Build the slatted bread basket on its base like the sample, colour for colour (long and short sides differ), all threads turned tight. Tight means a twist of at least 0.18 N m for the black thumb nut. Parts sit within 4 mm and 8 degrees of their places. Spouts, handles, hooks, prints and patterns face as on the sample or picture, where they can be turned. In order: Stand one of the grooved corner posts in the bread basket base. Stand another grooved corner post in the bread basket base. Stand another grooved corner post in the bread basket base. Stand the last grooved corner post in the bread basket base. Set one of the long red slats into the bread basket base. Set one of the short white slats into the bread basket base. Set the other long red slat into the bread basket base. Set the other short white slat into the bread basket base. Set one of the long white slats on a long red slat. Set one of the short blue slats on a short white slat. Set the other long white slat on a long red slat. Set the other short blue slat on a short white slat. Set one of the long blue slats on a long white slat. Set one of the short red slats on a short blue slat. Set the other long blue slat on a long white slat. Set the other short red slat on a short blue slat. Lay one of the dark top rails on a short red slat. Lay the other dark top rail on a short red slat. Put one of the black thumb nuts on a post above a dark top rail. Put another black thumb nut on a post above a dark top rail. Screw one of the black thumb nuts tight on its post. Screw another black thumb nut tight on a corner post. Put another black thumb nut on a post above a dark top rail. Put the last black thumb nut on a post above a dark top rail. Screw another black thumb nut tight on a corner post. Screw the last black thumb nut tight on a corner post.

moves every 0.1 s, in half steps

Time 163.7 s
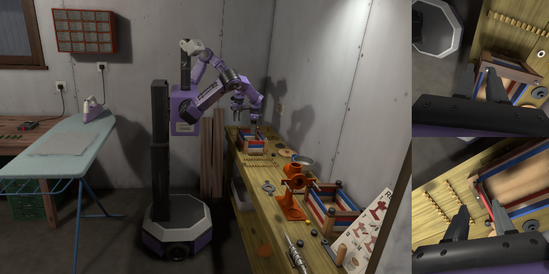C522 R581652648501600501519499598042e534559592 L562651705500600500598500520024e505546740

R476500359498520501500
R478500365498520501500
R478500375498518501500e443502410
R482498398498516501500
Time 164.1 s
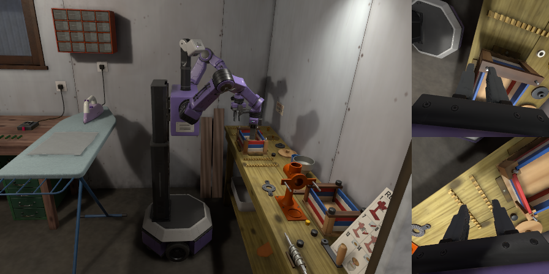C522 R577651627500600501529499596042e525557576 L562651705500600500598500520024e505546740

R486500421498512501500
R492500450
hold
hold
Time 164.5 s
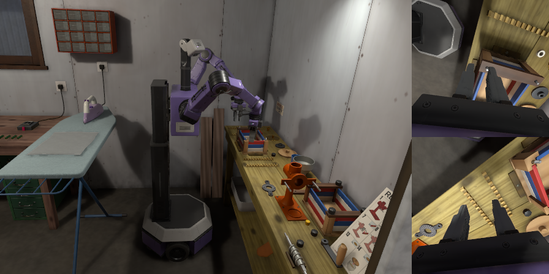C522 R576651619500600500533500595042e520558569 L562651705500600500598500520024e505546740

hold
hold
hold
B500500496
B500500489
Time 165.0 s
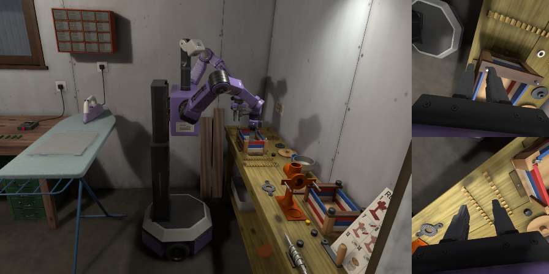C522 R576651619500600500533500595042e520558569 L562651705500600500598500520024e505546740

B500500480
B500500472
L500500497 B500500465
R499500498 B500500458
